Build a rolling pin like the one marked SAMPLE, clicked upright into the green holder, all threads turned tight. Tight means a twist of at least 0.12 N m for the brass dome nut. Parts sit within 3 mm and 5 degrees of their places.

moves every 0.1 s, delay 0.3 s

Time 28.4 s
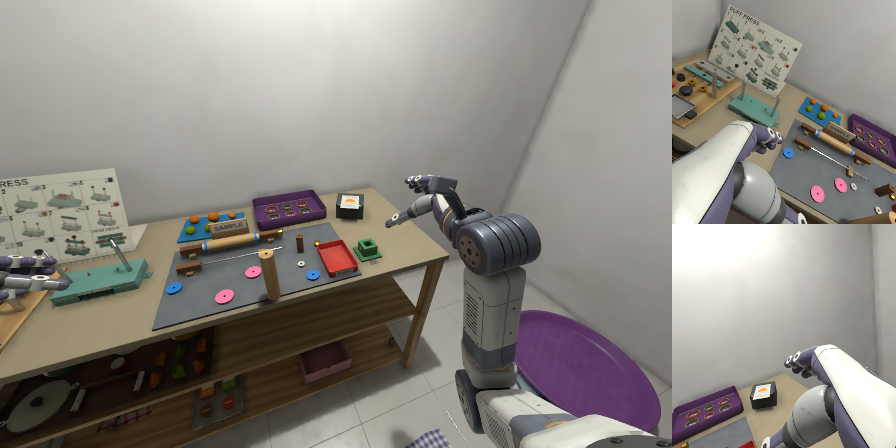C533 R533561366444552564548457577096t515488623i521606624m504606625r487607622l472604602e567626301 L387568320554558561582482445096t515512623i521394624m504394625r487393622l472396602e370599223 E480533

hold
R500498500 L500498500
R500493500e500494500 L500494500e500494500
R500487500e500487499 L500488500e500487499
R500482500e500482499 L500481500e500481499
R500477499e500478503 L500476499e499478502
R500473500e500475507 L500473500e499476503
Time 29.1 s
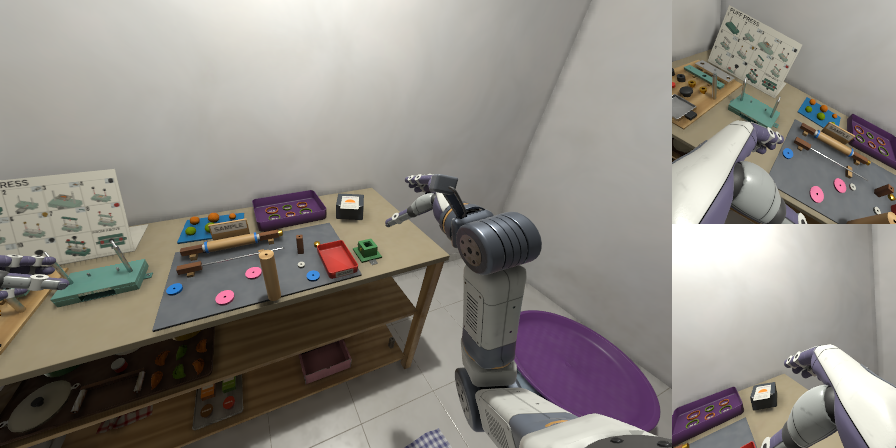C533 R533560366444552564548457577096t515488623i521606624m504606625r487607622l472604602e567627301 L387568320554558561582482445096t515512623i521394624m504394625r487393622l472396602e370600223 E480533

R500476500e500476504 L500476501e499477502
R500479500e500479500 L500479500e500479500
R500480500e500480499 L500480500e500480499
R500480500e500481498 L500481500e501481499
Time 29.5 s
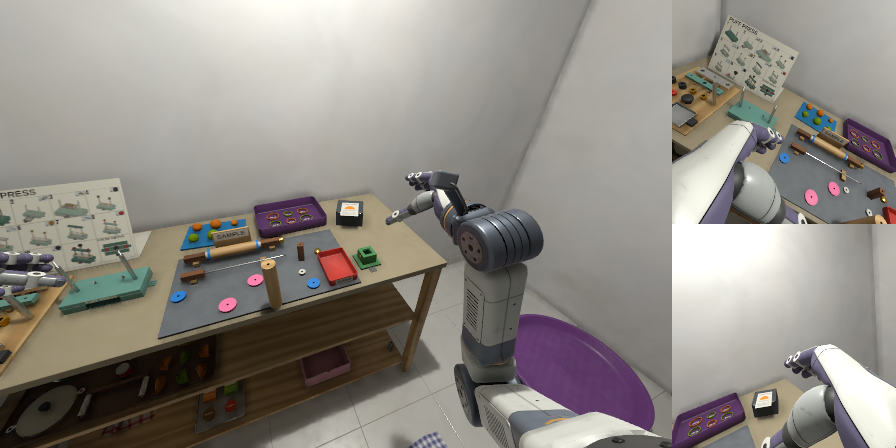C533 R533559366444552564548457577096t515488623i521606624m504606625r487607622l472604602e567626303 L387566320554558561582482445096t515512623i521394624m504394625r487393622l472396602e369599224 E480533

R500479500e500479500 L500479500e500479500
R500480500e500479499 L500480500e500479499
R500480500e500480499 L500480500e500480499
R500479500e500479500 L500479500e500479500
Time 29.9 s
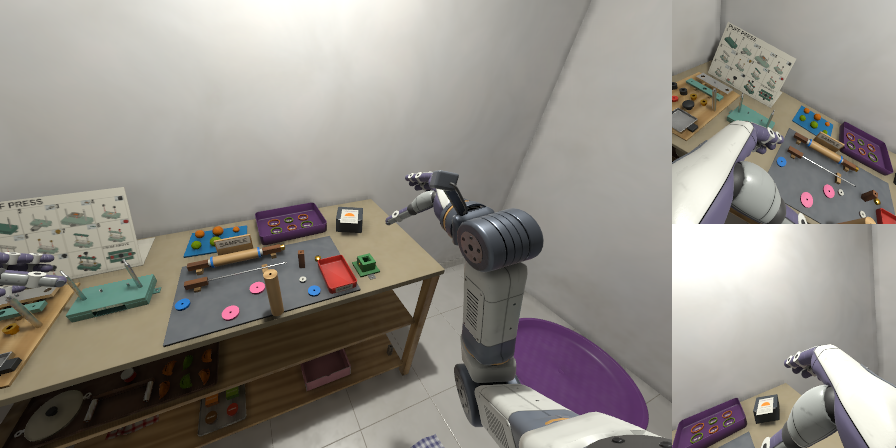C533 R533559366444552564548457577096t515488623i521606624m504606625r487607622l472604602e567626303 L387567320554558561582482445096t515512623i521394624m504394625r487393622l472396602e369600224 E480533

R500479500e500479500 L500479500e500479500
R500479500e500479500 L500480500e500480500
R500480500e500480499 L500480500e500480500
R500479500e500479499 L500479500e500479500
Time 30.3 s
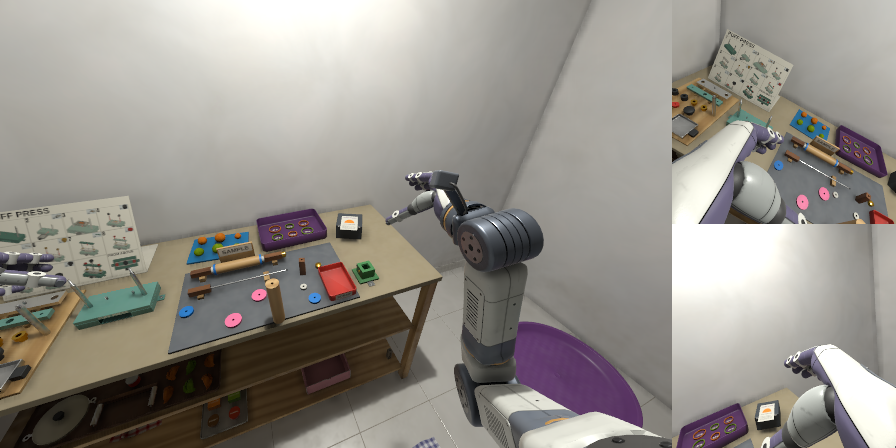C533 R533559366444552564548457577096t515488623i521606624m504606625r487607622l472604602e567626303 L387566320554558561582482445096t515512623i521394624m504394625r487393622l472396602e369599224 E480533

R500483500e500482496 L500482500e501481498
R500488500e500487493 L500488500e502486497
R500494500e500493495 L500494500e501493498
hold
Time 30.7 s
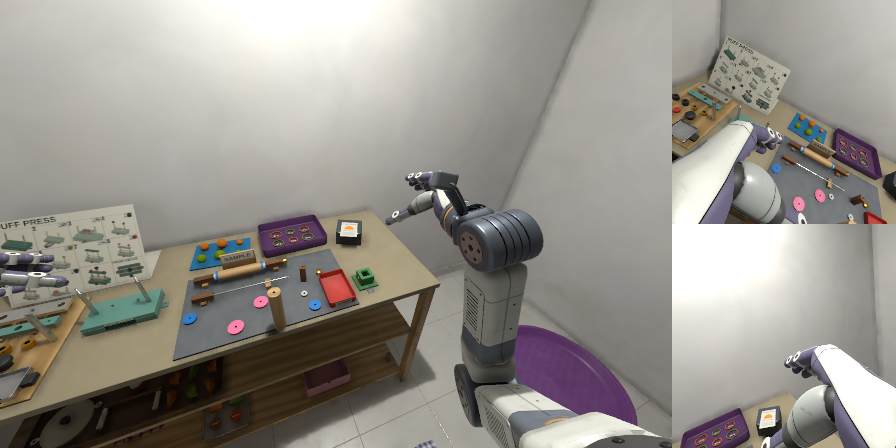C533 R533559366444552564548457577096t515488623i521606624m504606625r487607622l472604602e567626302 L387567320554558561582482445096t515512623i521394624m504394625r487393622l472396602e369600224 E480533

L500500500
hold
hold
hold
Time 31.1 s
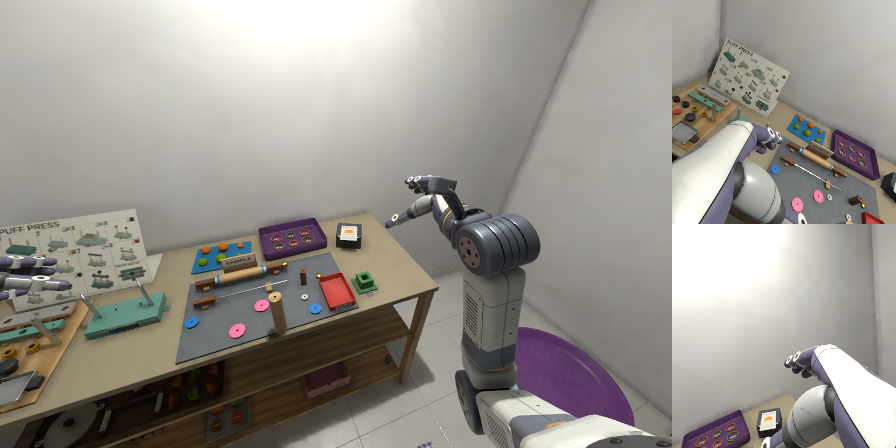C533 R533561366444552564548457577096t515488623i521606624m504606625r487607622l472604602e567626301 L387568320554558561582482445096t515512623i521394624m504394625r487393622l472396602e370600223 E480533

B501500506
B504500518
B507500533
B510500547
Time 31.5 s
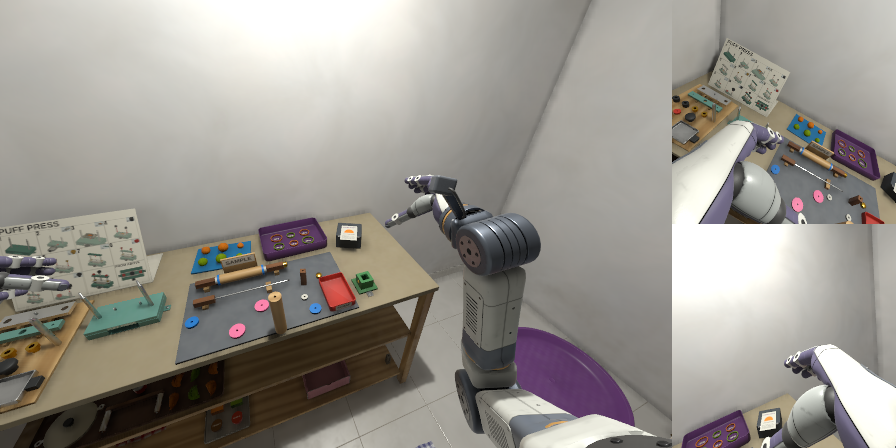C533 R532561366444552564548457577096t515488623i521606624m504606625r487607622l472604602e567626301 L387568319554558561582482445096t515512623i521394624m504394625r487393622l472396602e370599223 E480533

B512499557
R499500500 B514499566
B515498570
B515497572
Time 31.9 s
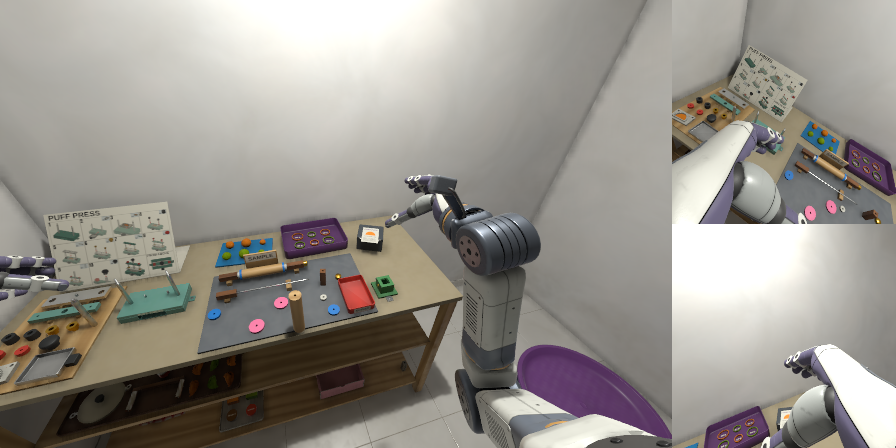C533 R532561366444552564548457577096t515488623i521606624m504606625r487607622l472604602e569626299 L387568319554558561582482445096t515512623i521394624m504394625r487393622l472396602e370599225 E480533

B515497571
B513496565
B511496556
B509496545
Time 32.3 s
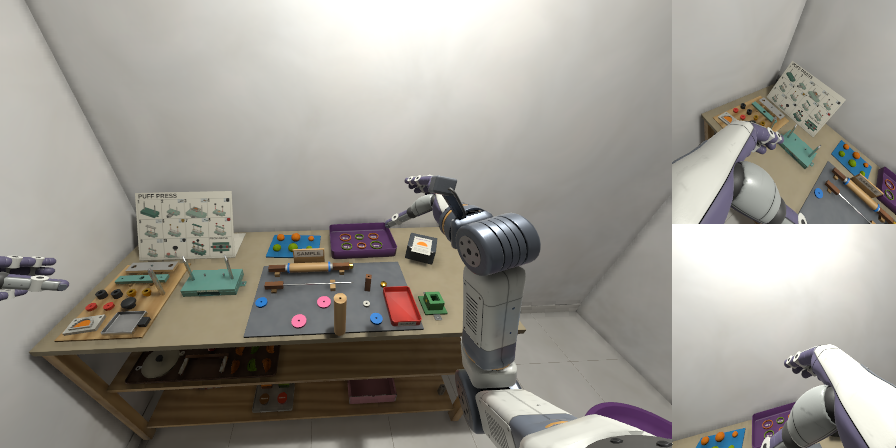C533 R532561366444552564548457577096t515488623i521606624m504606625r487607622l472604602e570626298 L387568319554558561582482445096t515512623i521394624m504394625r487393622l472396602e370599226 E480533

B506497532
B503499517
hold
hold
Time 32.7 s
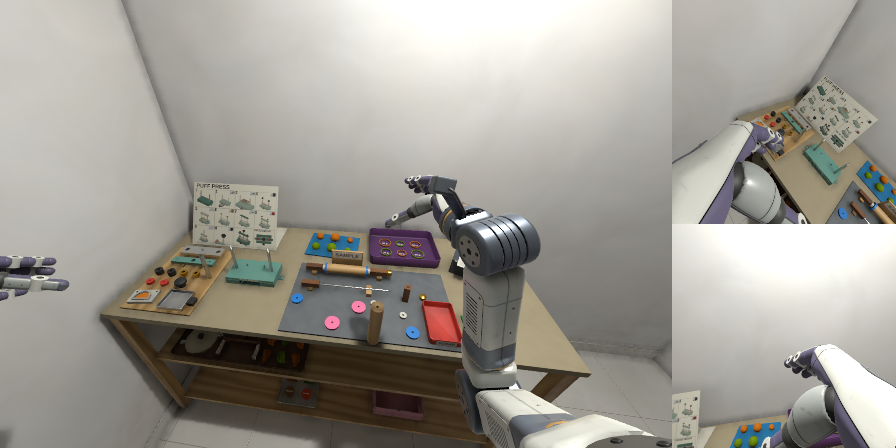C533 R533561366444552564548457577096t515488623i521606624m504606625r487607622l472604602e569626299 L387568319554558561582482445096t515512623i521394624m504394625r487393622l472396602e370599224 E480533

hold
hold
hold
hold
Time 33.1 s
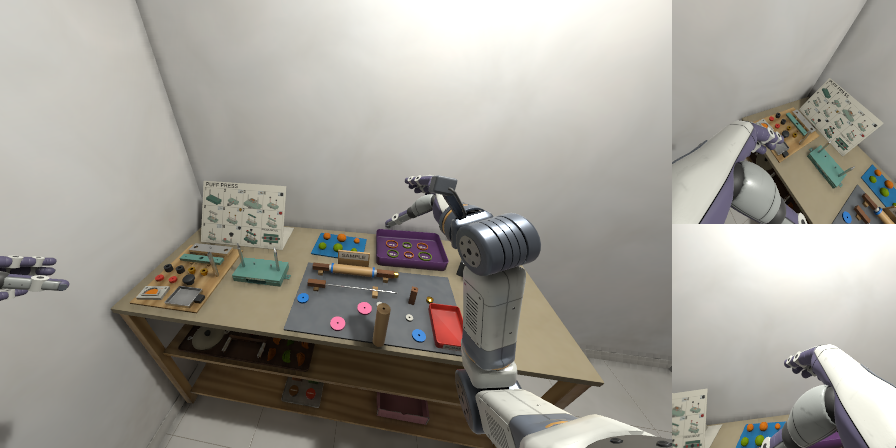C533 R533561366444552564548457577096t515488623i521606624m504606625r487607622l472604602e568626301 L387568320554558561582482445096t515512623i521394624m504394625r487393622l472396602e370599223 E480533

hold
hold
E498501
E481506
E452515
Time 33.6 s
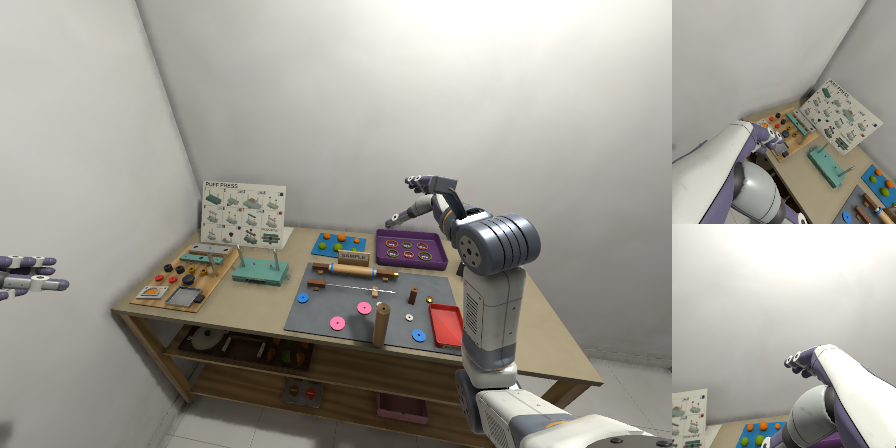C533 R533561366444552564548457577096t515488623i521606624m504606625r487607622l472604602e567626301 L387568320554558561582482445096t515512623i521394624m504394625r487393622l472396602e370599223 E480533

E421525
E404531
E407530
E431522
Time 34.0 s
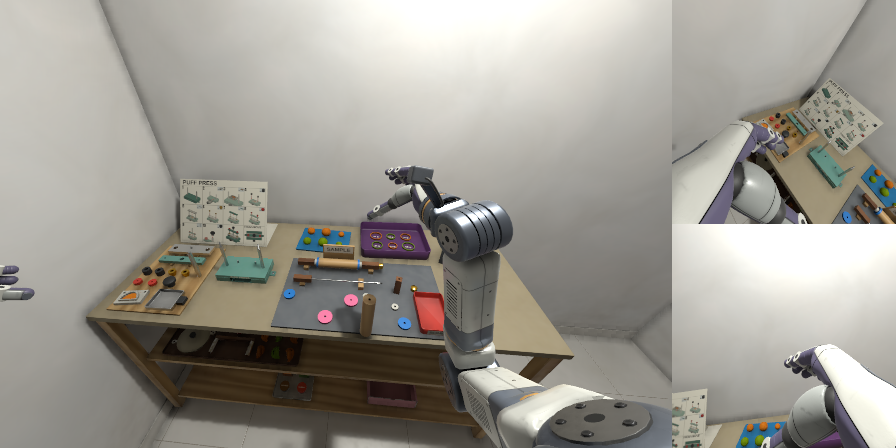C535 R517560369437552557539457582096t515488623i521606624m504606625r487607622l472604602e559626308 L378568307547558567587482455096t515512623i521394624m504394625r487393622l472396602e371599209 E474535

hold
hold
hold
hold
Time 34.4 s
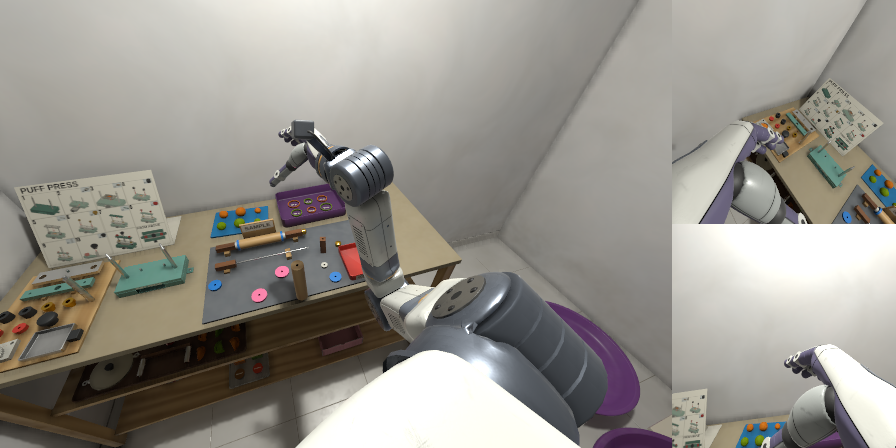C542 R466558368420552531507457590096t515488623i521606624m504606625r487607622l472604602e527623326 L358565259520558579598482489096t515512623i521394624m504394625r487393622l472396602e387596166 E453542

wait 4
Ri501500500r500489501l500498501
Ri502500500m501500500r500458494l502476507
Ri502500500m502500500r502437467l506446496
Rm502500500r503451448l507440468
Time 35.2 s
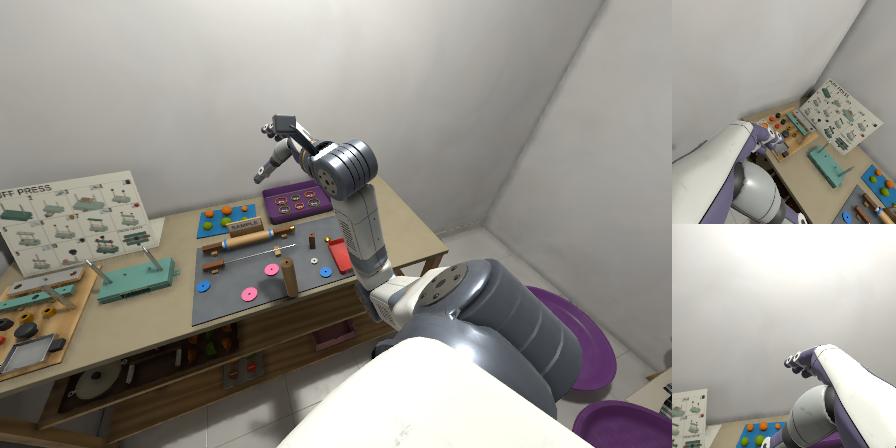C542 R461557367419552528504457590096t515488623i521606624m504606625r487606622l472604602e524623327 L357565255517558580598482492096t515512623i521394624m504394625r487393622l472396602e389596162 E451542

Rr502479458l505464455
Rl501490466
hold
Rt500501500i500499500m500499500r500501495l500501494
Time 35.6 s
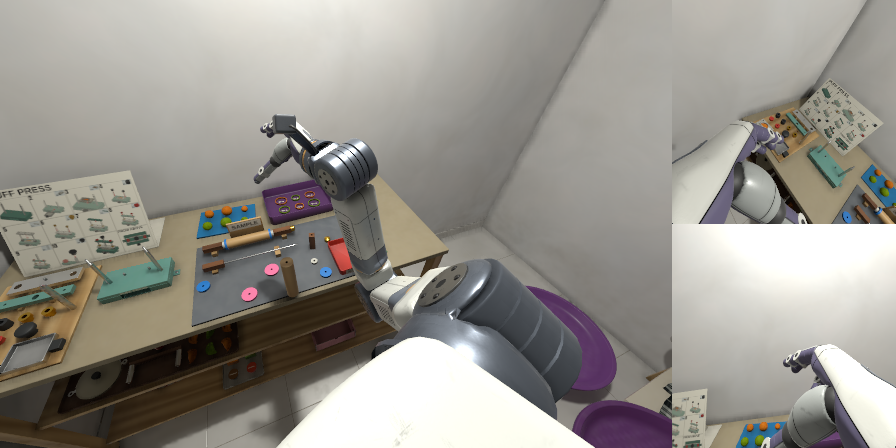C542 R461557367419552528504457590096t515488623i523605624m506606625r490540579l478540585e524623327 L357565255517558580598482492096t515512623i521394624m504394625r487393622l472396602e389596162 E451542

R498503501t500512501i500485501m500488500
R495508502499499499500t500512501
R489518504497497497500t500514501i501488500m500488500
R483529506496496494500t500513500i501489500m500488500
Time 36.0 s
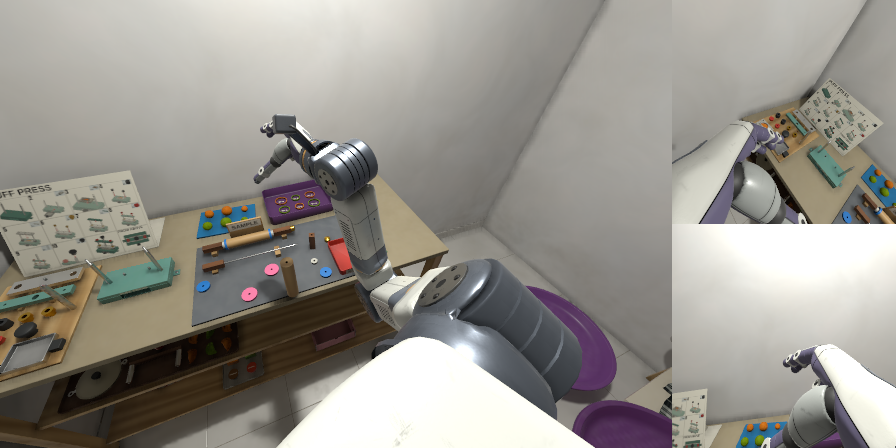C542 R461557367419552528504457590096t515489623i523604625m506605625r490540568l478539561e523623327 L357565255517558580598482492096t515512623i521394624m504394625r487393622l472396602e389596162 E451542

R477537508495495493500t500513500i500489500m500488500
R474541510494494493500t500506500i500495500m500489500
R473543510494494492500t500504500i500497500m500495500
R472545510494494492500t500506500i500496500
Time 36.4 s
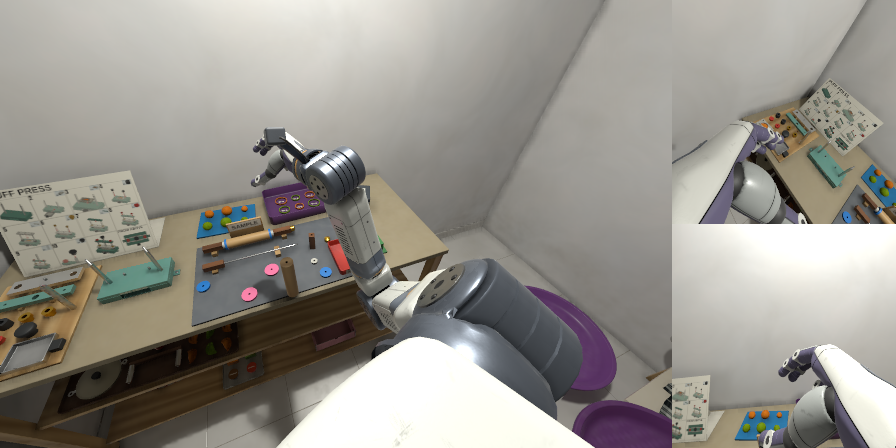C542 R457565368421557524499460592069t515505625i524587625m506590625r490540566l478539560e525625324 L357565255517558580598482492096t515512623i521394624m504394625r487393622l472396602e389596162 E451542

R472544510494494492500t501523497i499487499m500491498r500500498l500500498
R473544510494494492500t500507499i500496499m500495499r500500499l501500500
R473543510494494492500t500494500i500504500m500501500r500500501
R472544510494494492500r500500501l500500501
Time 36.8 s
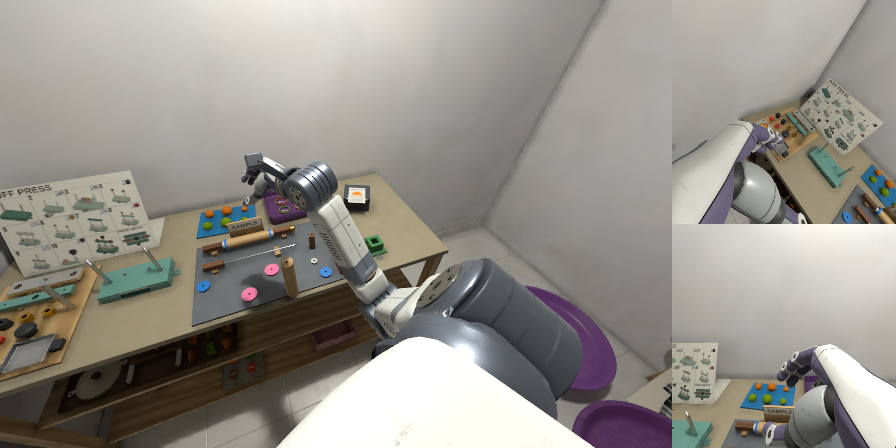C542 R445584372427567511487469594051t515514624i524579625m506580625r490540566l478539560e526628320 L357565255517558580598482492096t515512623i521394624m504394625r487393622l472396602e389596162 E451542

R472544511494495492500
R473544511494494492500
R475540509494494493500
R478536508495496494500
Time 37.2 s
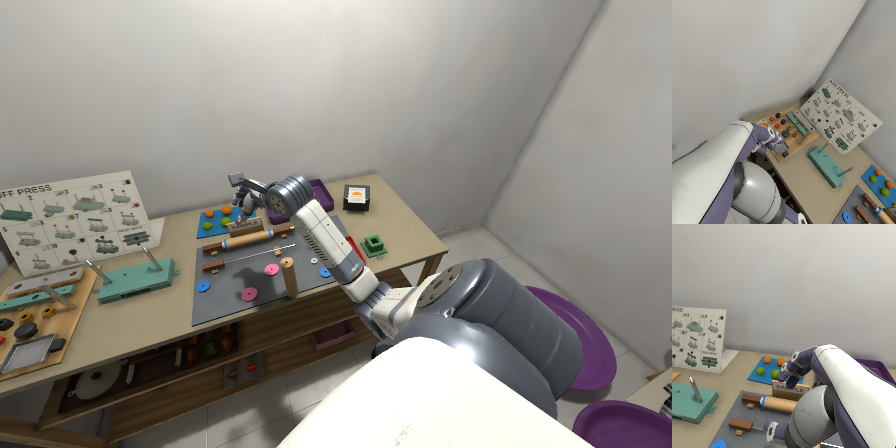C542 R432605376436577497473482595048t515516624i524579625m506578625r490540566l479539560e523628319 L357565255517558580598482492096t515512623i521394624m504394625r487393622l472396602e389596162 E451542

R483527506497497495500
R489517504498498497500
R495508502499499499500
hold
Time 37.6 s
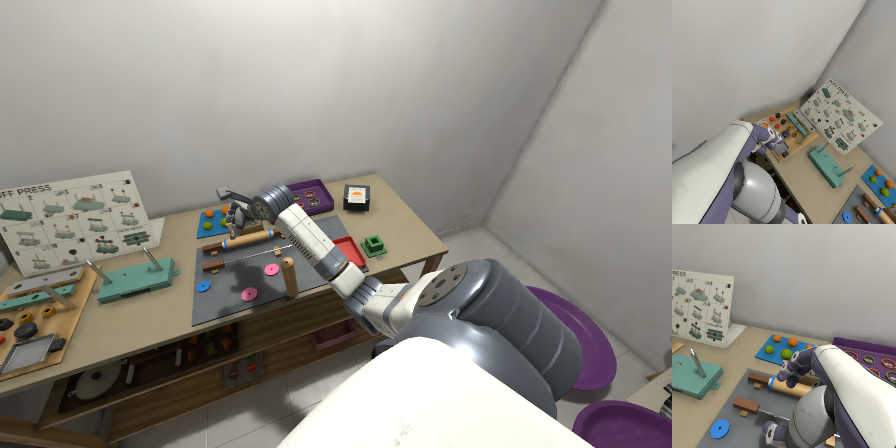C542 R422623379445582485465493593050t515515624i524579625m506579625r490540566l478539560e518626321 L357565255517558580598482492096t515512623i521394624m504394625r487393622l472396602e389596162 E451542

R500500500
hold
Rt500502500i500499500m500499500
R498502501t500508500i500497500m500497500
R496506502500500499500t502529494i499486498m500487497r500500498l501500498
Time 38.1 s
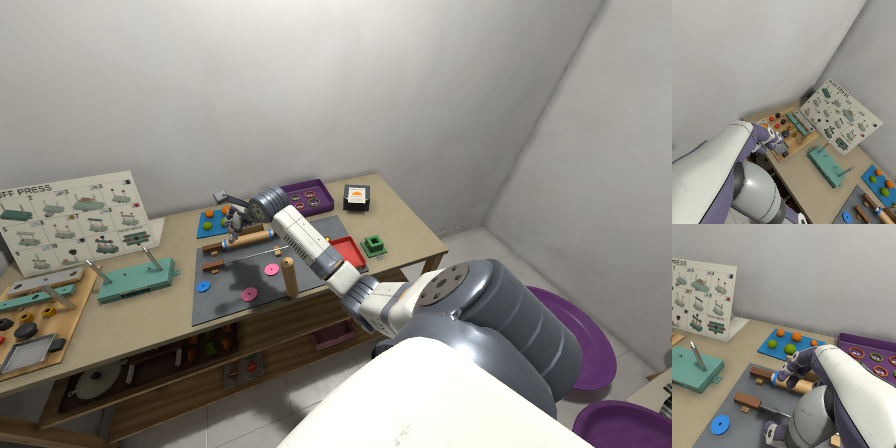C542 R420626380447583484463495593050t515515624i524579625m506579625r490540566l478539560e516625322 L357565255517558580598482492096t515512623i521394624m504394625r487393622l472396602e389596162 E451542

R490514503t501512498i500494499m500494499r500500499l501500500
R483522506500500498500t502527491i499484497m500484496r500501498l500501498
R477529508499501497500t499485503i501505501m500505502r500500501l500500501
R473533510499501497500
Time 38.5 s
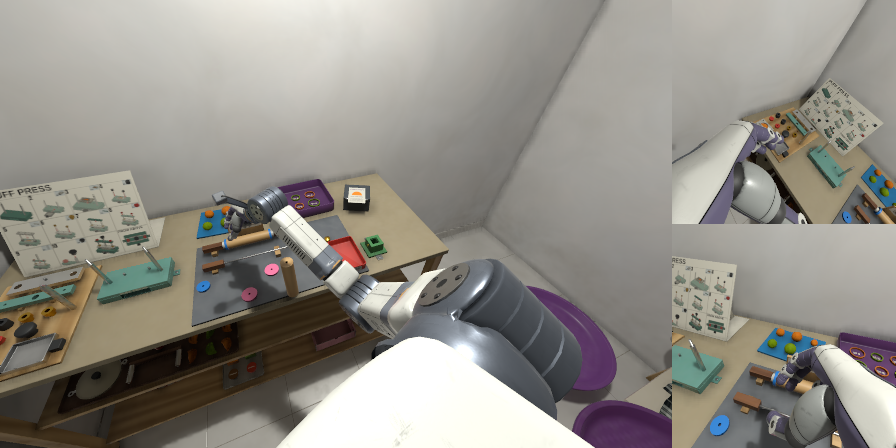C542 R419627381447583484463495593023t516532622i523570624m506571623r490540565l479539559e515625322 L357565255517558580598482492096t515512623i521394624m504394625r487393622l472396602e389596162 E451542

R471537510500501497500
R471537509500501497500e480486509
R474533508500500497500e483483513
R480528509500501497500e485482514
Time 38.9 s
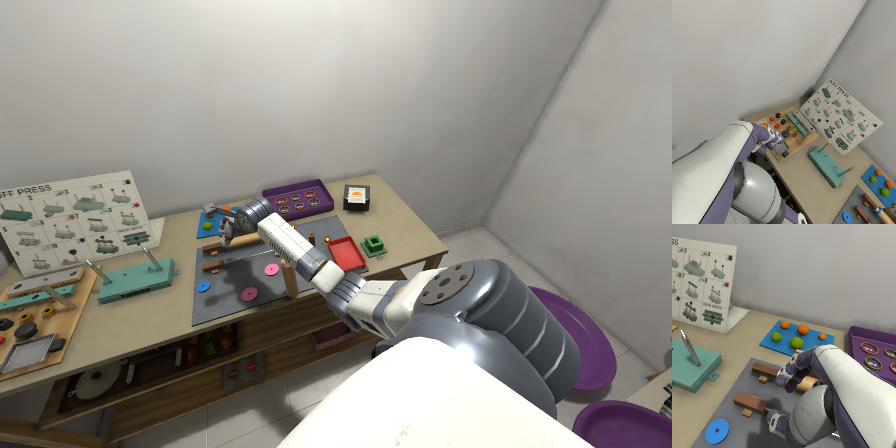C542 R409641384451585483464498593034t516524624i524573625m506573625r490540566l479539559e508623322 L357565255517558580598482492096t515512623i521394624m504394625r487393622l472396602e389596162 E451542

R485521506e487486509
R491513504
R495506502500500500500
hold
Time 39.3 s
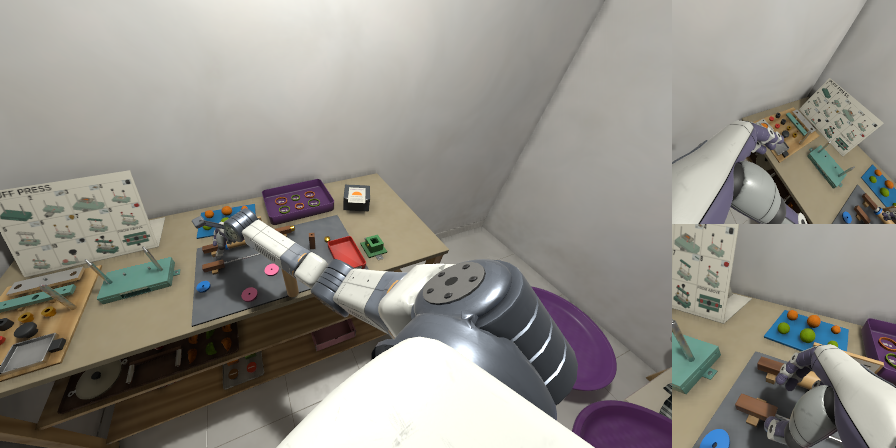C542 R399654388454587483464500593040t515519624i524574625m506574625r490540566l479539559e500616326 L357565255517558580598482492096t515512623i521394624m504394625r487393622l472396602e389596162 E451542

R500500500
hold
hold
R499503500
R499508500
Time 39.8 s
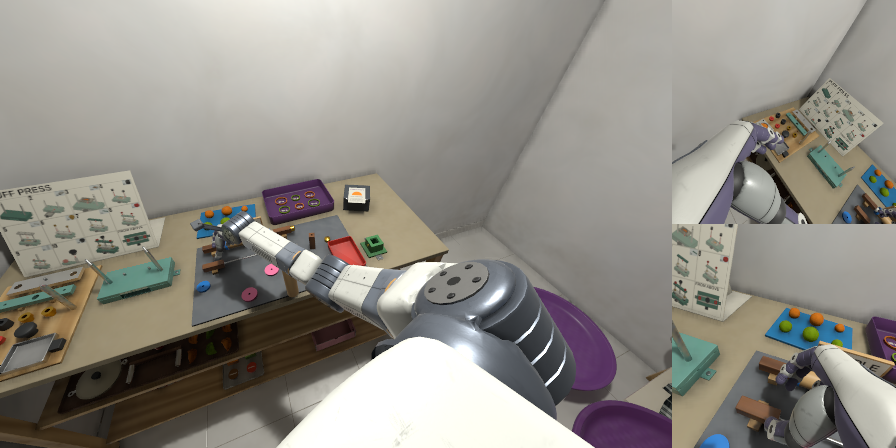C542 R397657388455587483464500593040t515519624i524574625m506574625r490540566l479539559e497614327 L357565255517558580598482492096t515512623i521394624m504394625r487393622l472396602e389596162 E451542

R497515500
R496524499
R496527498
R497526499500501499500
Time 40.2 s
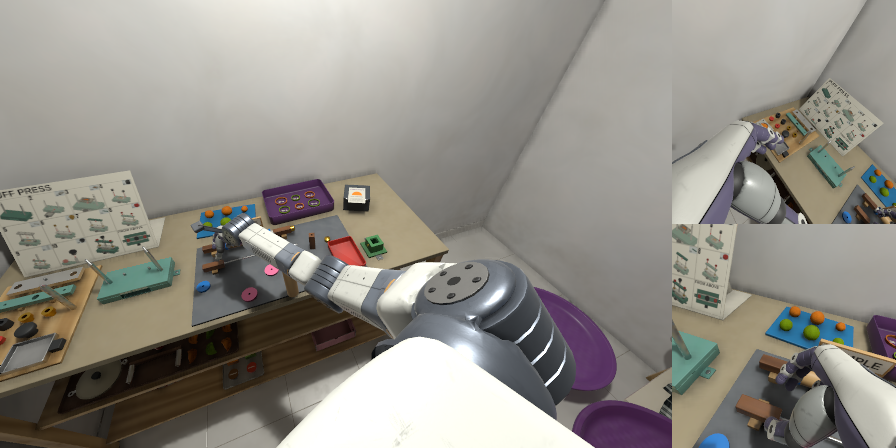C542 R396659388454587483464500593040t515519624i524574625m506574625r490540566l479539559e496613327 L357565255517558580598482492096t515512623i521394624m504394625r487393622l472396602e389596162 E451542

R499521500
R499514499
R500508500
hold
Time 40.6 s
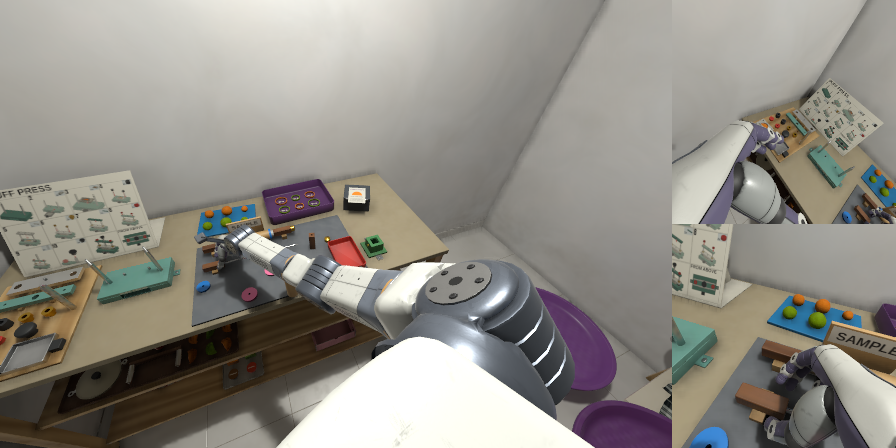C542 R395670388455588483465500594040t515519624i524574625m506574625r490540566l479539559e492612326 L357565255517558580598482492096t515512623i521394624m504394625r487393622l472396602e389596162 E451542

hold
Rt500501500m500499500
Rt500505500i500496500m500495500
hold
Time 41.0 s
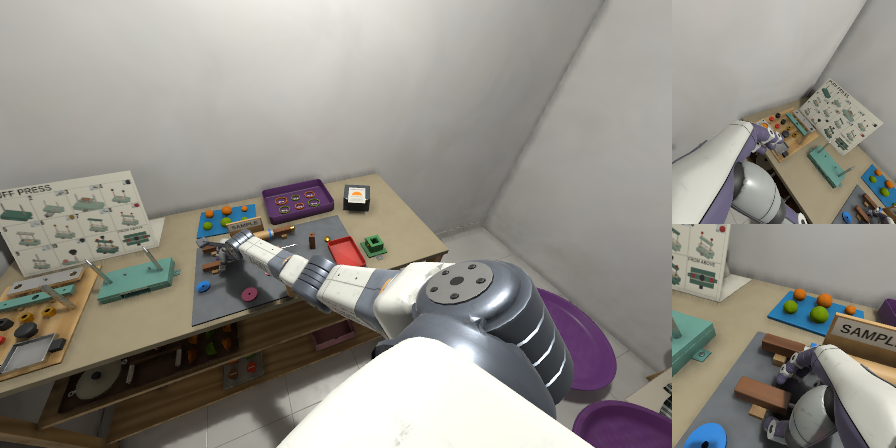C542 R395673388455588483465500594040t515519624i524574625m506574625r490540566l479539559e490611325 L357565255517558580598482492096t515512623i521394624m504394625r487393622l472396602e389596162 E451542

Rt500504500i500496500m500495500
Rt500504500i500496500m500495500
Ri500496500m500495500
Rt500504500i500496500m500495500
Rt500504500i500496500m500495500
